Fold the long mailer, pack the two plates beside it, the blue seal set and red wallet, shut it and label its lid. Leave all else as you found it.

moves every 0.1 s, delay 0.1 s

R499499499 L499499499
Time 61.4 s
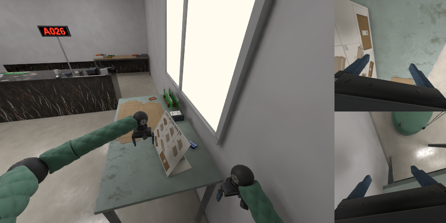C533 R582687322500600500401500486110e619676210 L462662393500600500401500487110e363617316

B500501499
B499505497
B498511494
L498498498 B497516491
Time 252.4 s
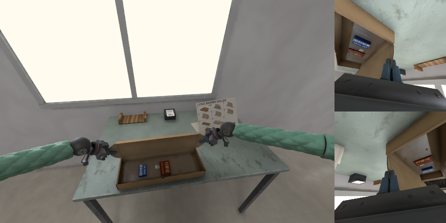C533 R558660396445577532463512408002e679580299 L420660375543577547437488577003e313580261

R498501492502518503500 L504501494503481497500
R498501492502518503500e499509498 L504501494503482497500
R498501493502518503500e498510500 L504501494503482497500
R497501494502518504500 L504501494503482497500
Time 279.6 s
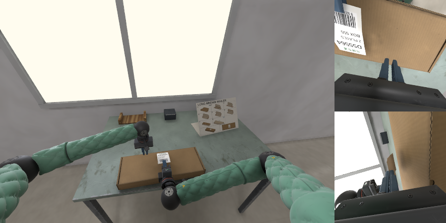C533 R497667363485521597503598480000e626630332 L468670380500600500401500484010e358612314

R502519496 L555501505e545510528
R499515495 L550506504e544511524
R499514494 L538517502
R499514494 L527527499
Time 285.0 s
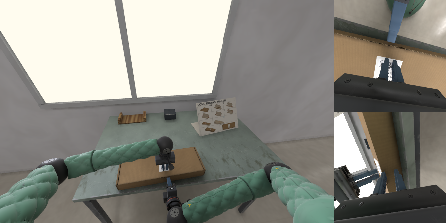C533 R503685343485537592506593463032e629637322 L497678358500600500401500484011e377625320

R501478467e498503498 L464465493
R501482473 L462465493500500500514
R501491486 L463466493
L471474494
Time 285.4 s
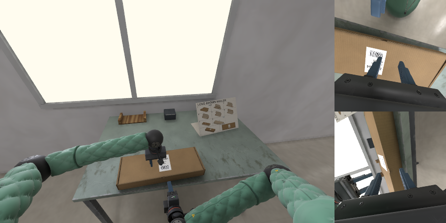C533 R504678331485538591506593463050e629639321 L483664356500600501401500484050e364616317

L485486498
hold
hold
hold
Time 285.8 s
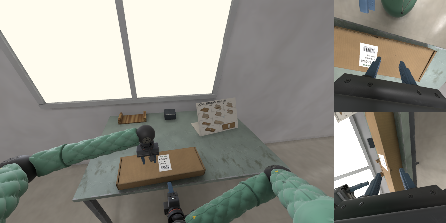C533 R504677330485538591506593463050e629640321 L476657355500600500401500484050e358612314

hold
L500499498
R498499497
L499500499
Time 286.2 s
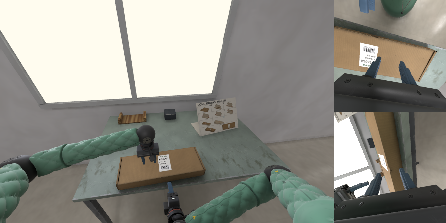C533 R504677330485537591506593463050e629640321 L476657355500600500401500484050e358612314

hold
hold
hold
hold
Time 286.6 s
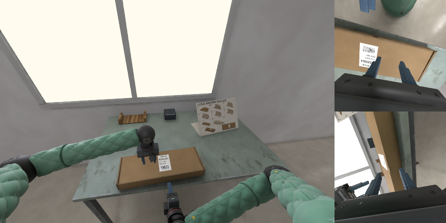C533 R504677330485537591506593463050e629640321 L476657355500600500401500484050e358612314

hold
hold
hold
hold
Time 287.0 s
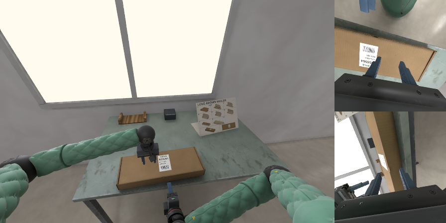C533 R504677330485537591506593463050e629640321 L476657355500600500401500484050e357612314

hold
hold
hold
hold
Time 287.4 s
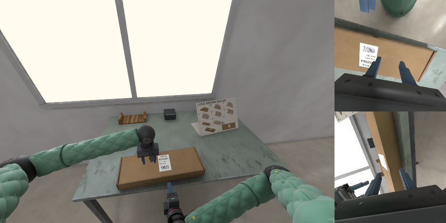C533 R504677330485537591506593463050e629640321 L476657355500600500401500484050e357612314

done
